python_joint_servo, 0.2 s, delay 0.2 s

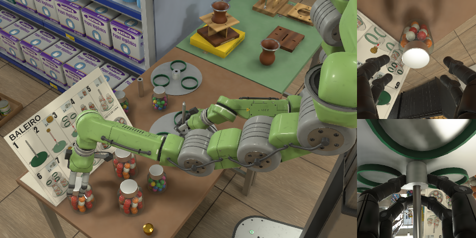R joints -25 -22 20 100 133 77 109, 496 -111 90, 65 -13 -75, 19 98 0, 26, tips 19 -20 146, 18 22 146, -18 5 140, -18 -5 141. L joints 1 45 2 51 143 95 87, 733 250 154, 31 15 -94, -45 89 0, 89, tips 18 52 147, 18 -52 147, -18 -52 147, -18 52 146. Torso joints 809. Base. Camera 206 823 1197, 21 -65 -73, -95 -31 0
right.servo_j([-0.442, -0.379, 0.351, 1.746, 2.314, 1.340, 1.902])
right.gripper.move(0.026)
right.move_thumb(0.019, -0.020, 0.146)
right.move_index(0.018, 0.022, 0.146)
right.move_middle(-0.018, 0.005, 0.140)
right.move_ring(-0.018, -0.005, 0.141)
left.servo_j([0.024, 0.779, 0.040, 0.886, 2.492, 1.660, 1.523])
left.gripper.move(0.089)
left.move_thumb(0.018, 0.052, 0.147)
left.move_index(0.018, -0.052, 0.147)
left.move_middle(-0.018, -0.052, 0.147)
left.move_ring(-0.018, 0.052, 0.146)
torso.move(0.809)
base.move(0.000, 0.000, 0.000)

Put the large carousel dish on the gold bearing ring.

right.servo_j([-0.445, -0.382, 0.345, 1.746, 2.311, 1.327, 1.914])
right.gripper.move(0.012)
right.move_thumb(0.019, -0.013, 0.143)
right.move_index(0.018, 0.010, 0.142)
right.move_middle(-0.018, 0.002, 0.137)
right.move_ring(-0.018, -0.001, 0.137)
left.servo_j([0.024, 0.783, 0.026, 0.872, 2.504, 1.627, 1.541])
left.gripper.move(0.075)
left.move_thumb(0.018, 0.042, 0.147)
left.move_index(0.018, -0.043, 0.147)
left.move_middle(-0.018, -0.043, 0.147)
left.move_ring(-0.018, 0.042, 0.146)
base.move(0.000, 0.000, 0.001)
